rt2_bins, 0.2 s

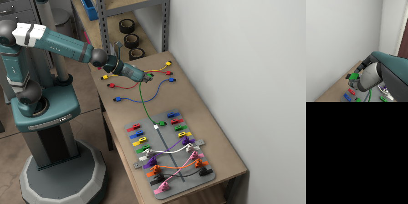R 270 505 348, -24 69 -68, 94 34 1, 10, tips 16 29 124, 15 64 125, 7 45 63. Base. Camera 1268 121 1434, -60 25 -76, 38 92 0

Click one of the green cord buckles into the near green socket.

0 129 94 113 112 120 131 255 129 133 125 129 123 125 128 128 128 128 128 128
